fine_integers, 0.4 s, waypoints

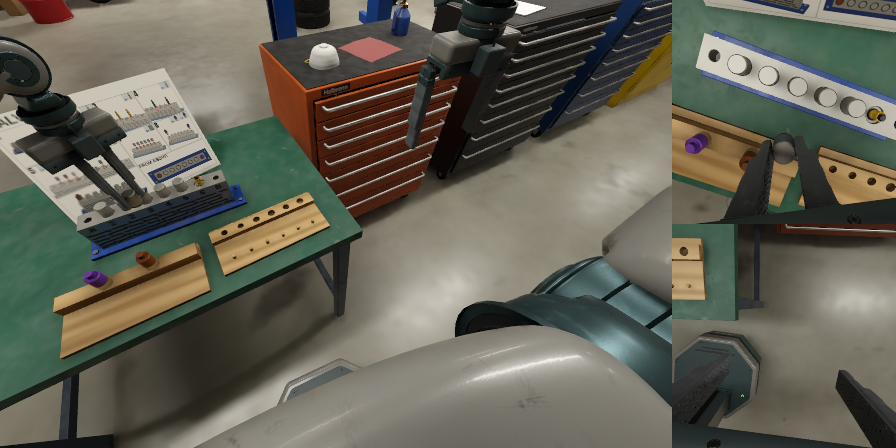R 454 -397 287, 0 0 -100, 0 -100 0, 128. L 644 240 179, -1 0 -100, 57 -82 -1, 26. Base. Camera 123 -29 583, 55 -23 -80, -39 -92 0
45390,-39651,28734,-31413,2,35,12800,64372,24030,17858,-29956,-9384,152,2603,0,0,0

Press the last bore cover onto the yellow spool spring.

45386,-39658,28720,-31391,-1,32,12800,71034,14936,16836,-28883,-12234,-3,4,3,-8,0
